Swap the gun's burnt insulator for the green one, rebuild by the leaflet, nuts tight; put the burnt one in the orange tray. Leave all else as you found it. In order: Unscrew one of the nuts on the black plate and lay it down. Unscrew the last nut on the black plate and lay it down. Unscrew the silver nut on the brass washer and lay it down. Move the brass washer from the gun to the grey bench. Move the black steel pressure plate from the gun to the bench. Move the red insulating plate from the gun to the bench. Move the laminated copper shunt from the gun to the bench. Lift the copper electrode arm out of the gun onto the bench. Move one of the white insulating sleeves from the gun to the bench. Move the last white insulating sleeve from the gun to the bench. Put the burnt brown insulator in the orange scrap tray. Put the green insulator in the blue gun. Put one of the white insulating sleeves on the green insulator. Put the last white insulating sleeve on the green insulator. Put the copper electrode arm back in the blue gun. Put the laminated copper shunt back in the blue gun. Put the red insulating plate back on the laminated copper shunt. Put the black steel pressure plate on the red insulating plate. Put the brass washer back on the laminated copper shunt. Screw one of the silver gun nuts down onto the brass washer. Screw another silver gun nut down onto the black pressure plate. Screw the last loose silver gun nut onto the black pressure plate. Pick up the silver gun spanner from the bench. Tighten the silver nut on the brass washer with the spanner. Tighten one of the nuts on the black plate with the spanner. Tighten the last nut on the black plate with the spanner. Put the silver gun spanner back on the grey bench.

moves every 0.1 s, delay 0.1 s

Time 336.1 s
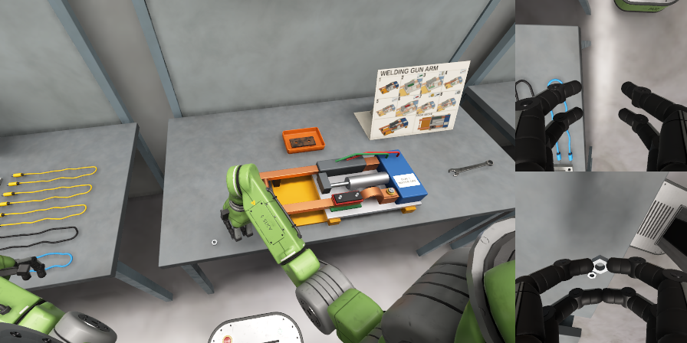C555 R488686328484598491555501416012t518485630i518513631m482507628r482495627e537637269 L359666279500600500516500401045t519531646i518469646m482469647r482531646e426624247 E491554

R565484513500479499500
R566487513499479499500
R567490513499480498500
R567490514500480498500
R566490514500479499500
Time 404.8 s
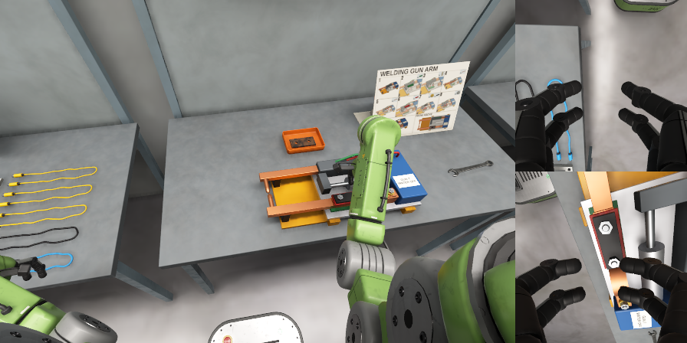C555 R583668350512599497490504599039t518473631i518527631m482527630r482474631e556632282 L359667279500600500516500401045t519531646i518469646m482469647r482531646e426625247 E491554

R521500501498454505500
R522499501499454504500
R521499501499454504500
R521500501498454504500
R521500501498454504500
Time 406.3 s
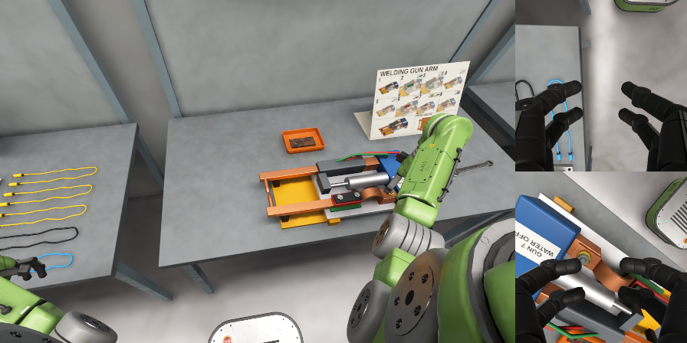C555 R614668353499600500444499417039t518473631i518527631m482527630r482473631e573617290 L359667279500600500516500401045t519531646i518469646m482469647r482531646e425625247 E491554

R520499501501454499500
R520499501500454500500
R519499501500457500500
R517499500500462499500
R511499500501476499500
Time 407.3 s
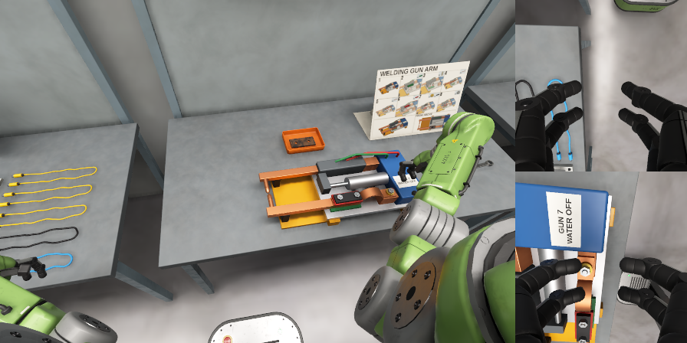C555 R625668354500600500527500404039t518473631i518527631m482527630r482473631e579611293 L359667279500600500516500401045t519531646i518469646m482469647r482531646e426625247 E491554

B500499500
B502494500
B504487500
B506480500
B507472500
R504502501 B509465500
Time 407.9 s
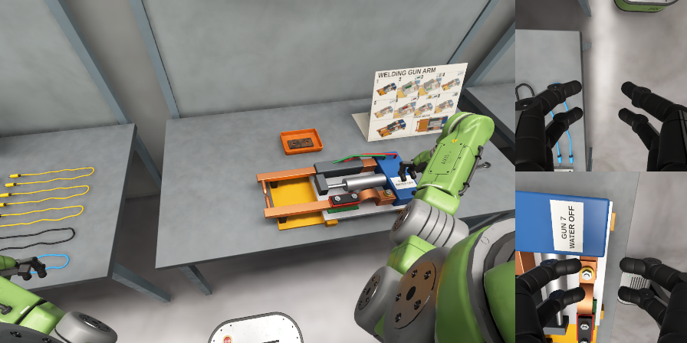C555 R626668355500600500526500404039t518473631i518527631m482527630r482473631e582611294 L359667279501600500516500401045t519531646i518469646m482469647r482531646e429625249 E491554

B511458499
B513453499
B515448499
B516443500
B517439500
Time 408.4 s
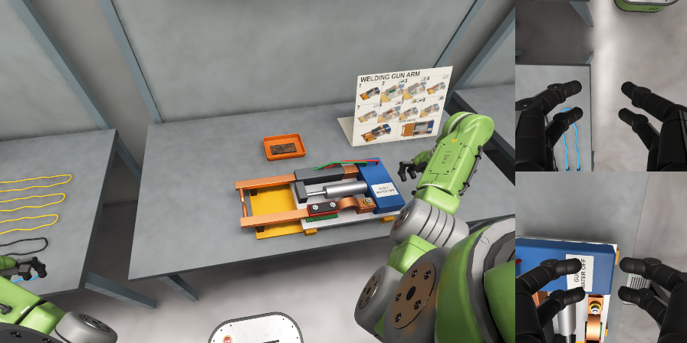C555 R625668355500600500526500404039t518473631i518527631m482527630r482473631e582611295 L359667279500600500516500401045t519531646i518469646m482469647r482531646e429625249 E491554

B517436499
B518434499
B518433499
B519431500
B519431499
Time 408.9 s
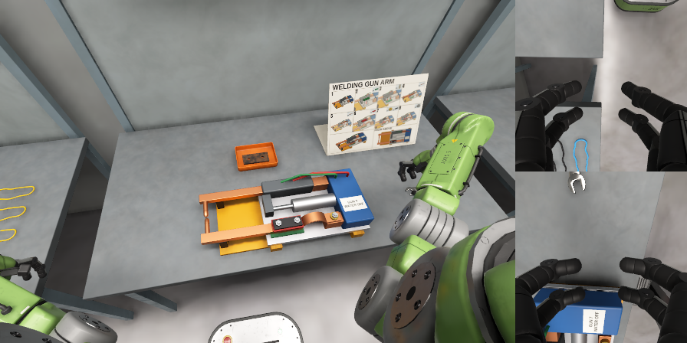C555 R625668354500600500526500404039t518473631i518527631m482527630r482473631e579611293 L359667279500600500516500401045t519531646i518469646m482469647r482531646e425625247 E491554

B519433499
B518435499
B517437500
B516440500
B515444499
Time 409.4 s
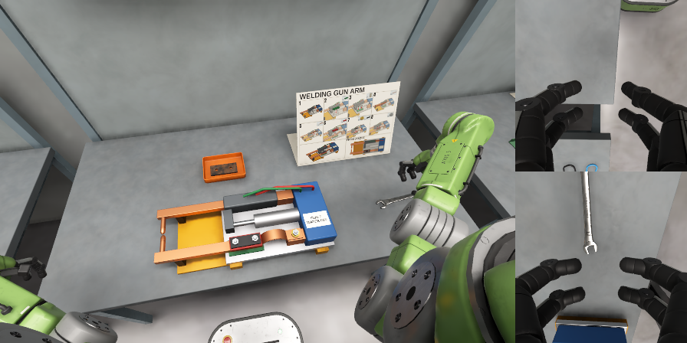C555 R625669354500600500526500404039t518473631i518527631m482527630r482473631e578610292 L358666279500600500516500401045t519531646i518469646m482469647r482531646e425625247 E491554

B514450499
B513455499
B511462500
B509467500
B507475500
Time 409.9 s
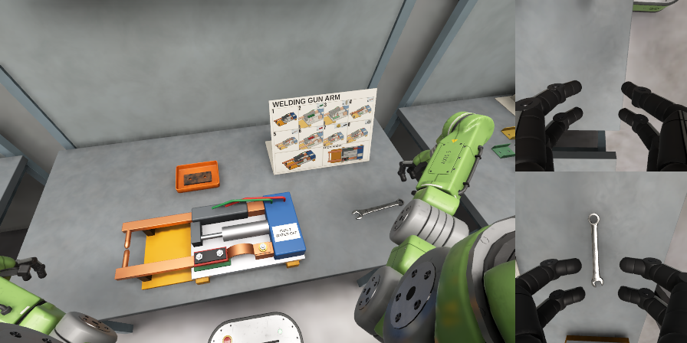C555 R624669354499600500526500404039t518473631i518527631m482527630r482473631e579610293 L358666279500600500516500401045t519531646i518469646m482469647r482531646e426625247 E491554

B505482500
B503490500
hold
hold
hold
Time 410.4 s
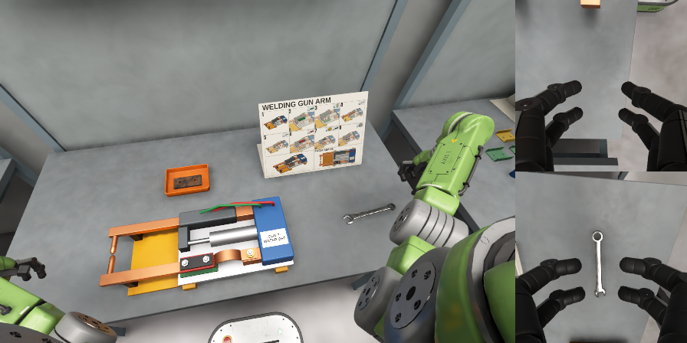C555 R624669354500600500526500404039t518473631i518527631m482527630r482473631e578611292 L358666279500600500516500401045t519531646i518469646m482469647r482531646e424625247 E491554

hold
hold
hold
R501512500
R499524500
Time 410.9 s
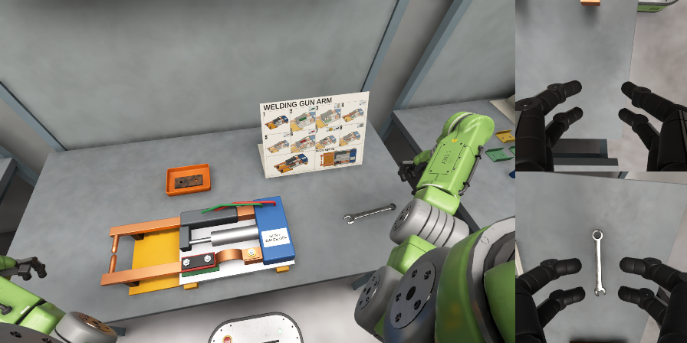C555 R625669354500600500526500404039t518473631i518527631m482527630r482473631e579611293 L359667279500600500516500401045t519531646i518469646m482469647r482531646e425625247 E491554

R497540500
R497550501
R498557502
R499555502
R498546501
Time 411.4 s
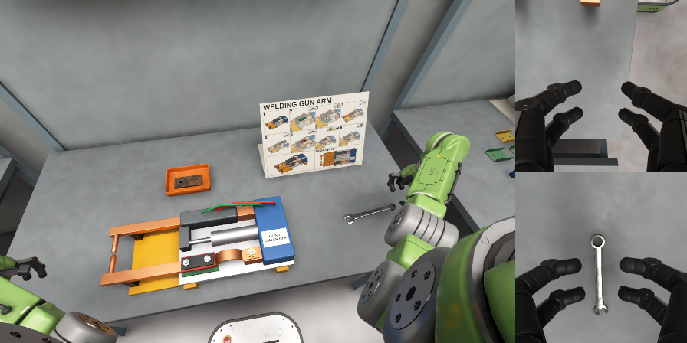C555 R624692356499600499526499404039t518473631i518527631m482527630r482473631e580619295 L359667279500600500516500401045t519531646i518469646m482469647r482531646e426625247 E491554

R498533500
R499517500
hold
hold
hold
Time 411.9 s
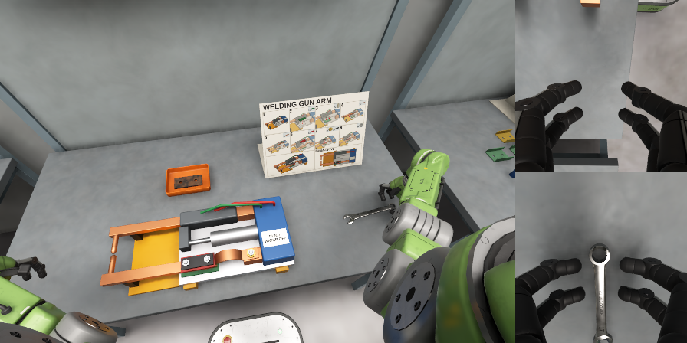C555 R624704356499600500526500404039t518473631i518527631m482527630r482473631e580621296 L359667279500600500516500401045t519531646i518469646m482469647r482531646e425625247 E491554

R500507499
R499515500
R499518499
R499516500
R500510499
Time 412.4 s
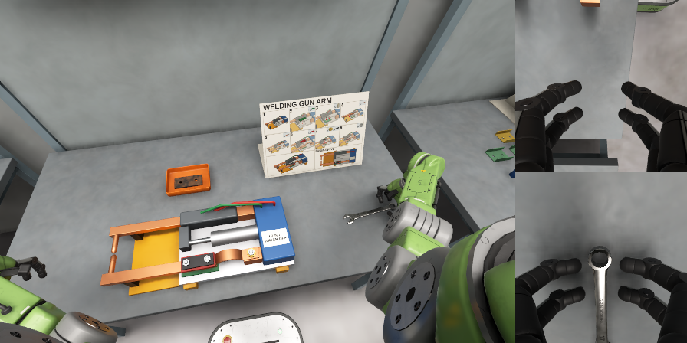C555 R624710356500600500526500404039t518473631i518527631m482527630r482473631e581621298 L359667279500600500516500401045t519531646i518469646m482469647r482531646e425625247 E491554

hold
hold
Rt500504500i500497500m500497500r500503500
Rt500506500i500495500m500495500r500505500
Rr500505500
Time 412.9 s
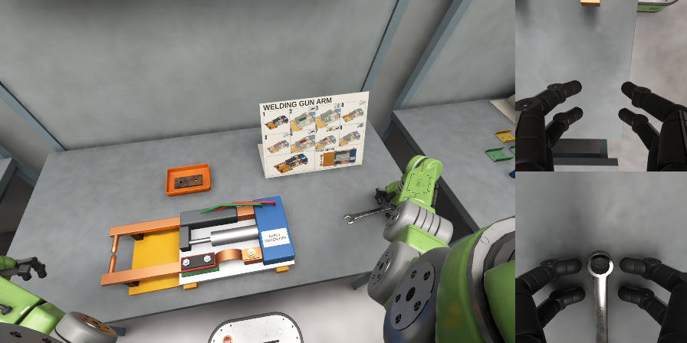C555 R624712356500600500526500404035t518475631i518526630m482525630r482475631e582621298 L359667279500600500516500401045t519531646i518469646m482469647r482531646e426625247 E491554

Ri500495500m500495500r500505500
Rt500502500i500495500m500495500r500505500
Ri500495500m500495500r500505500
Rt500503500i500495500m500495500r500505500
Rt500503500i500495500m500495500r500505500
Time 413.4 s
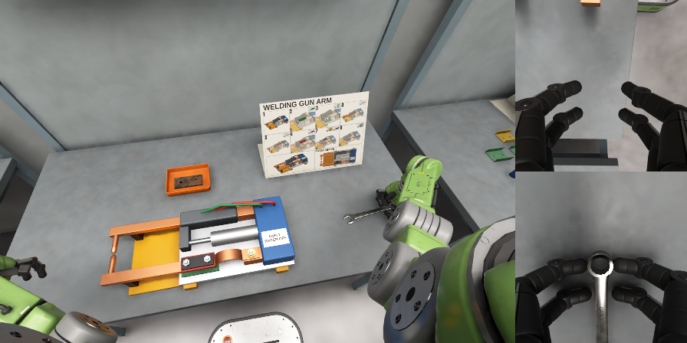C555 R624712356500600500526500404023t518479631i518518630m482518630r482482631e581621298 L359667279500600500516500401045t519531646i518469646m482469647r482531646e426625247 E491554

Rt500501500i500501500m500495500r500505500
Rt500499500i500501500m500495500r500500499
Rt500500499i500499500m500499500r500501500
Rt500507497i500489495m500491495r500510495
Rt500514493i500479488m500482488r500520488
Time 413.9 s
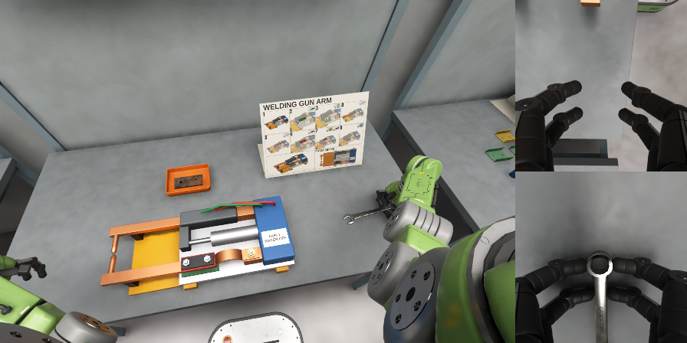C555 R624712356500600500526500404020t518481630i518517630m482513630r482485631e581621298 L359667279500600500516500401045t519531646i518469646m482469647r482531646e425625247 E491554

Rt500518489i500474482m500476482r500527481
Rm500477484r500525483
Rr500524485
hold
R500499499i500474482
R500494499
R500486499
R500473499
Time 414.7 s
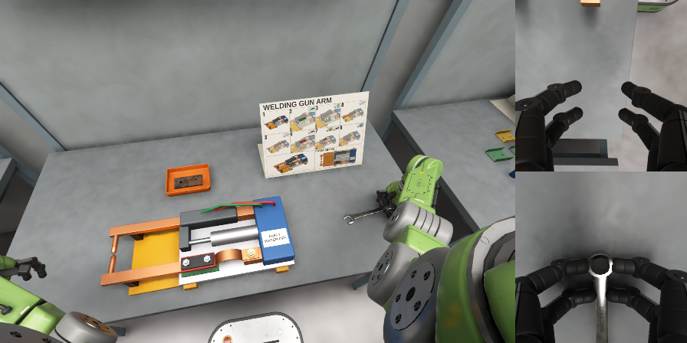C555 R623709356500600500526500404018t519483630i518517630m482512629r482487629e581621297 L359667279500600500516500401045t519531646i518469646m482469647r482531646e425625247 E491554

R499460499
R499451499
R500446499
R500444500
R499445501
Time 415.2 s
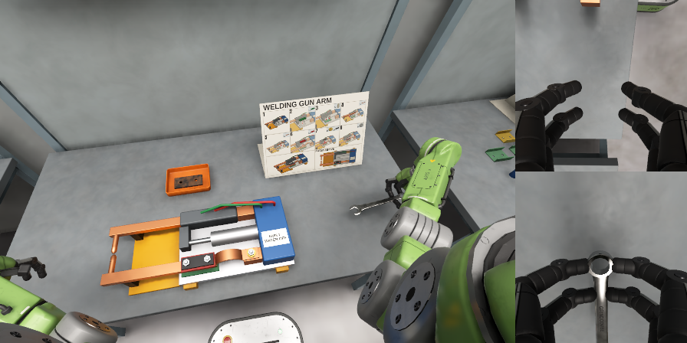C555 R624686356501600501526501404018t519483630i518517630m482512629r482487629e578618293 L359667279500600500516500401045t519531646i518469646m482469647r482531646e426625247 E491554

R493450506
R484456514499502501500
R469471527499505501500
R456486540499507500500
R449496547499508500500
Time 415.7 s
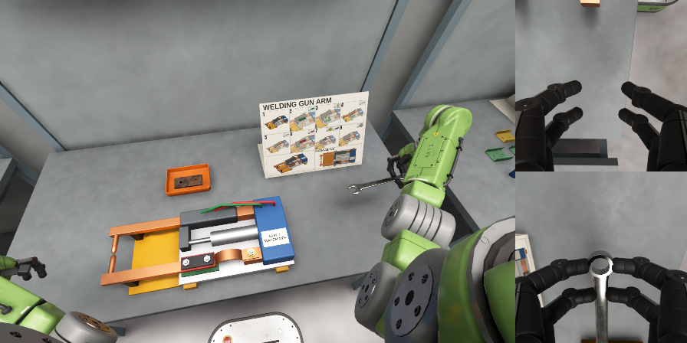C555 R612669367501600500521500402018t519483630i518517630m482512629r482487629e574611300 L359667279500600500516500401045t519531646i518469646m482469647r482531646e425625248 E491554

R447498548500508501500
R448499546501508501500
R449499545501507501500
R458498537501506500500
R468497528501505500500
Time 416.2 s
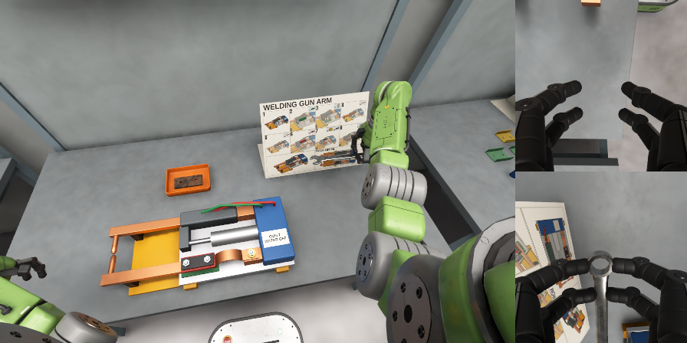C555 R587669389501600499508499400018t519483630i518517630m482512629r482487629e566605315 L359667279500600500516500401045t519531646i518469646m482469647r482531646e426625247 E491554

R482498515
R493498505
hold
R501499498501500501500
hold
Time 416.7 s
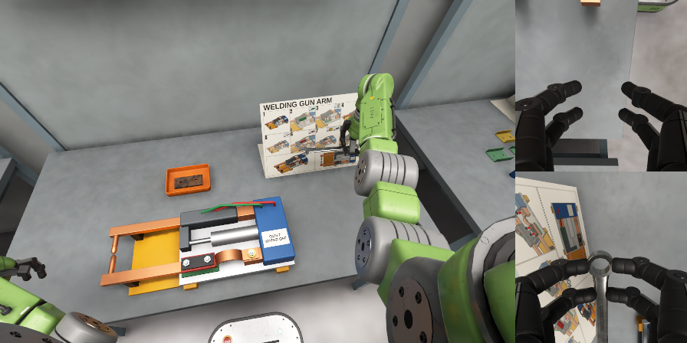C555 R582668394501600500505500400018t519483630i518517630m482512629r482487629e564603319 L359667279500600500516500401045t519531646i518469646m482469647r482531646e426625247 E491554

R500499499 B496502500
B489506501
B479512501
B469517501
Ri500473481r500523485 B460522502
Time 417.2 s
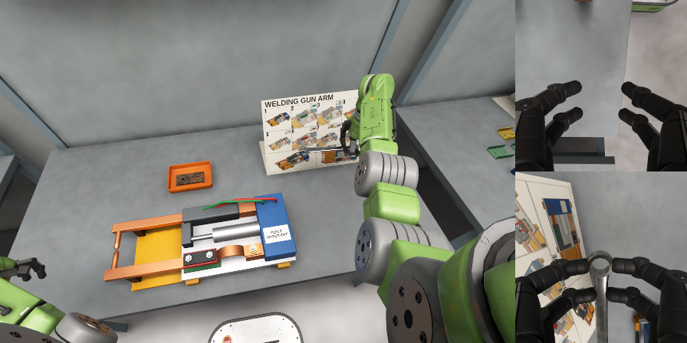C555 R582669392500600499505499400018t519483630i518517630m482512629r482487629e564603317 L358666277500600499516499401045t519531646i518469646m482469647r482531646e425624246 E491554

B453526503
B447530503
B442532503
B439534503
R500499500500500501500 B437535503
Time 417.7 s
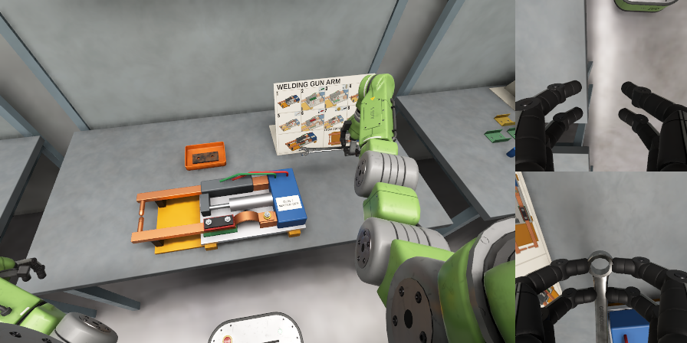C555 R582668394500600500505500400018t519483630i518517630m482512629r482487629e565603321 L359667278500600500516500401045t519531646i518469646m482469647r482531646e427625250 E491554

B438535503
B440533503
B443531503
B447529503
B454525502
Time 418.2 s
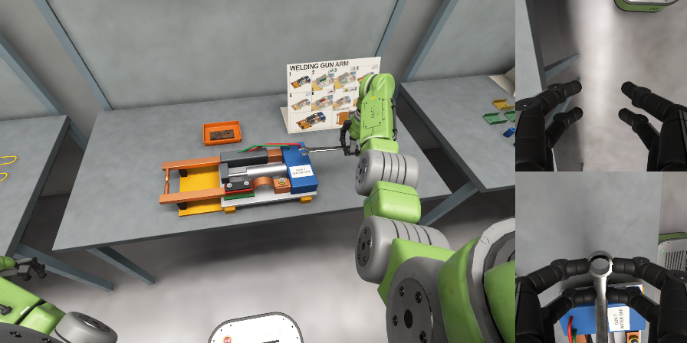C555 R583668394500600500505500400018t519483630i518517630m482512629r482487629e566603323 L359667279500600500516500401045t519531646i518469646m482469647r482531646e427625251 E491554

B462521502
B471516501
B480511501
B490506501
hold
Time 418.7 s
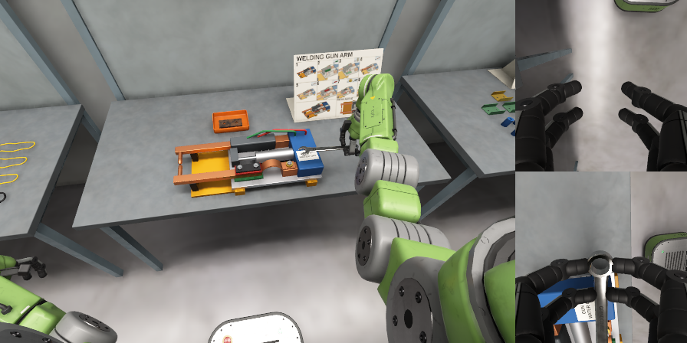C554 R583668395500600500505500400018t519483630i518517630m482512629r482487629e565603321 L359667280500600500516500401045t519531646i518469646m482469647r482531646e427625249 E491554

hold
hold
hold
Rr500523486
hold
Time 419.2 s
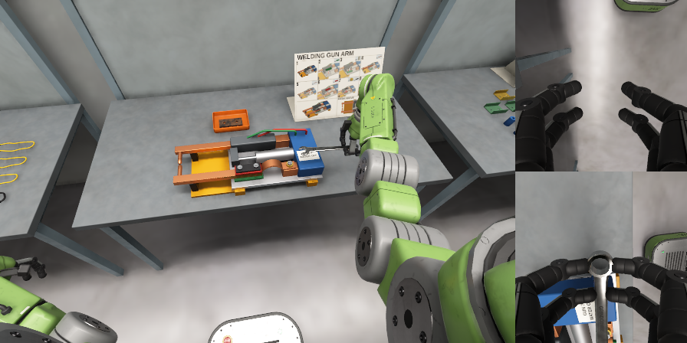C555 R582669394500600500505500400018t519483630i518517630m482512629r482487630e564603318 L359667278500600500516500401045t519531646i518469646m482469647r482531646e426625246 E491554

hold
hold
hold
hold
R498511499500501501500
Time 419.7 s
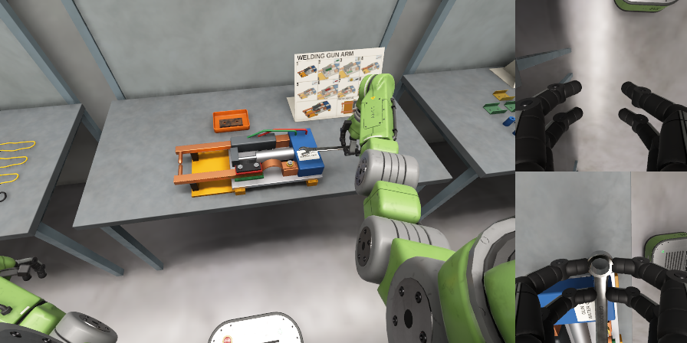C555 R582669394500600500505500400018t519483630i518517630m482512630r482487630e564603319 L359667279500600500516500401045t519531646i518469646m482469647r482531646e426625247 E491554

R496522498500502502500
R494528497501502503500
R494526498502502503500
R494524497501501503500
R494519497
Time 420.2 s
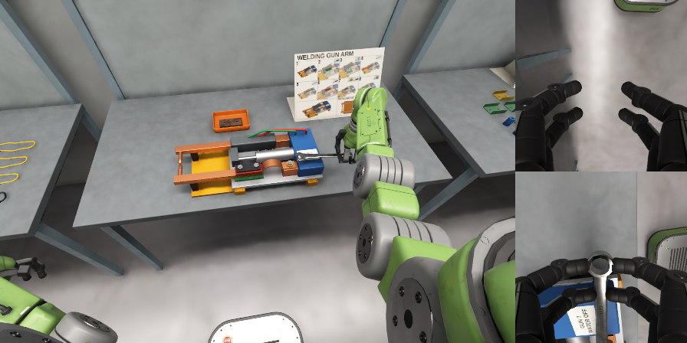C555 R580682394496600500502500400018t519483630i518517630m482512630r482487630e564606319 L359667279500600500516500401045t519531646i518469646m482469647r482531646e426625247 E491554

R496510498
hold
hold
hold
hold
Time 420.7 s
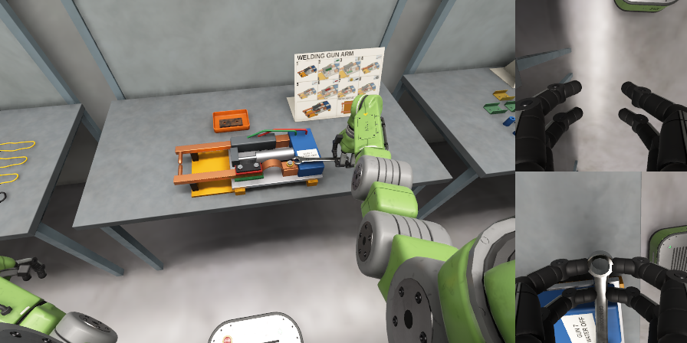C555 R579684393496600501502501400018t519483630i518517630m482512630r482487630e564607319 L359667279500600500516500401045t519531646i518469646m482469647r482531646e426625247 E491554

hold
hold
R500498498
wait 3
R500499498
R499501498
R499502497
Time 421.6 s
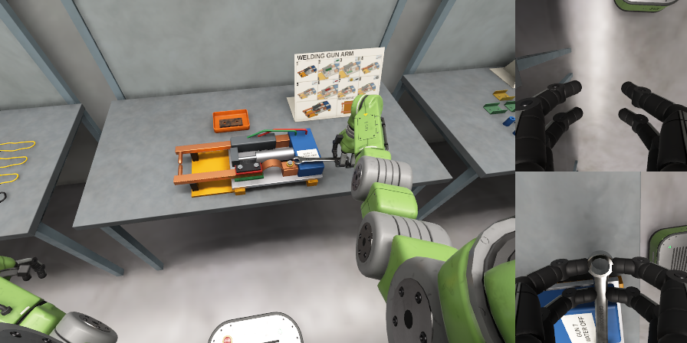C555 R579684393496600501502501400018t519483630i518517630m482512630r482487630e564608319 L359667279500600500516500401045t519531646i518469646m482469647r482531646e426625247 E491554

R498500497
R497499497
R496498497
R496499497
R496498498
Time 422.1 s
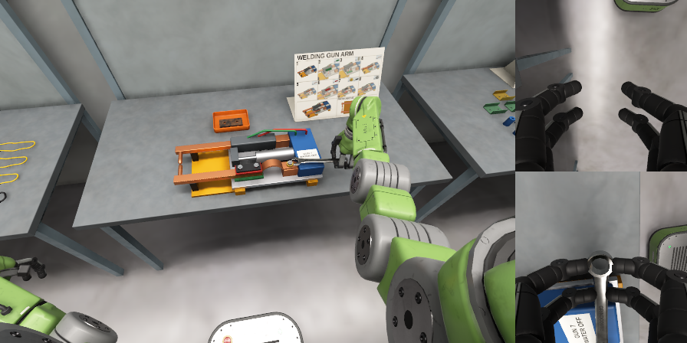C555 R577685392496600501502501400018t519483630i518517630m482512630r482487630e563609318 L359667279500600500516500401045t519531646i518469646m482469647r482531646e426625247 E491554

R495499497
R494499497
R494499497
R495498498
R495498498
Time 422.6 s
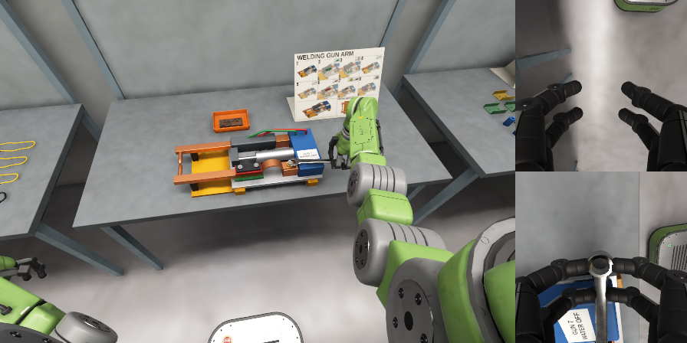C555 R574685392496600501502501400018t519483630i518517630m482512630r482487630e561611316 L359667279500600500516500401045t519531646i518469646m482469647r482531646e426625247 E491554

R495499497
R496499497
hold
R499498499
hold
